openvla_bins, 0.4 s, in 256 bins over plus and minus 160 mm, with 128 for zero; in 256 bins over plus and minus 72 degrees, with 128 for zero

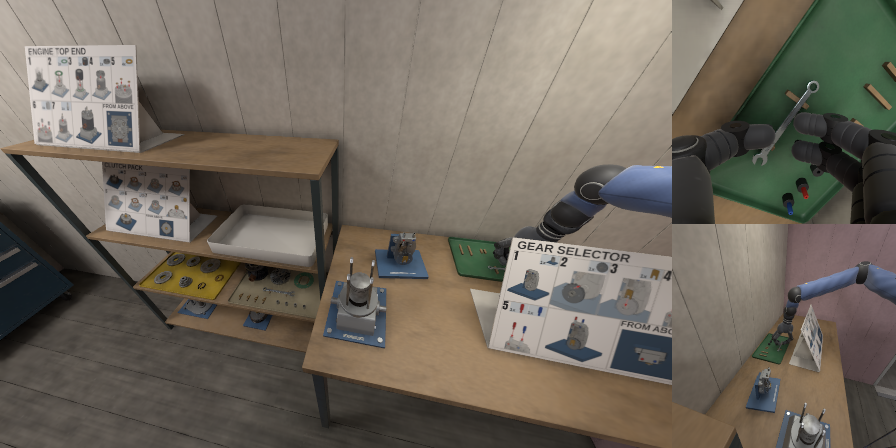R 603 147 777, -4 67 74, -39 -69 61, 16, tips 0 -20 159, 15 18 160, -15 19 160. Base. Camera 1452, -1 -79 -62

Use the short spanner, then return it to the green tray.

126 125 129 116 162 156 28 128 128 128 128 128 128 128 128 128 128 128 128
